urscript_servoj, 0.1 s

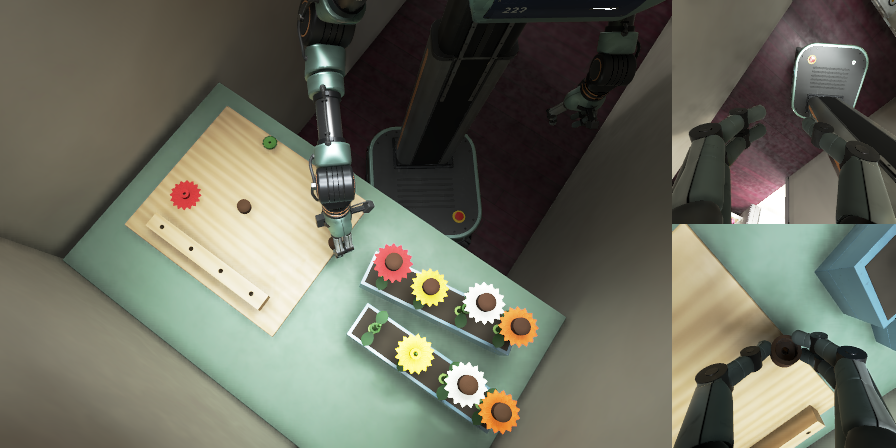R joints -18 23 101 22 -67 -15, 373 -348 53, 25 2 -97, 91 32 25, 24, tips 0 -22 145, 12 16 146, -12 23 147. L joints -59 3 114 0 -55 93, 54 254 12, 0 3 -100, 1 -100 -3, 39, tips 0 29 145, 12 -28 147, -12 -28 147. Torso joints 932. Base. Camera 626 -365 1168, -25 1 -97, 2 100 1
servoj([-0.3216, 0.4061, 1.7570, 0.3926, -1.1637, -0.2609]) # right
rq_move(206) # right
set_thumb([0.000, -0.022, 0.145]) # right
set_index([0.012, 0.016, 0.146]) # right
set_middle([-0.012, 0.023, 0.147]) # right
servoj([-1.0239, 0.0443, 1.9852, -0.0061, -0.9585, 1.6235]) # left
rq_move(175) # left
set_thumb([0.000, 0.029, 0.145]) # left
set_index([0.012, -0.028, 0.147]) # left
set_middle([-0.012, -0.028, 0.147]) # left
set_torso([0.932])
set_base([0.000, 0.000, 0.0000])

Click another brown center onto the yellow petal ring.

servoj([-0.3779, 0.3675, 1.7991, 0.2309, -1.1075, -0.3296]) # right
rq_move(236) # right
set_thumb([0.000, -0.017, 0.144]) # right
set_middle([-0.012, 0.016, 0.145]) # right
set_thumb([0.000, 0.029, 0.146]) # left
set_base([0.000, 0.000, -0.0002])
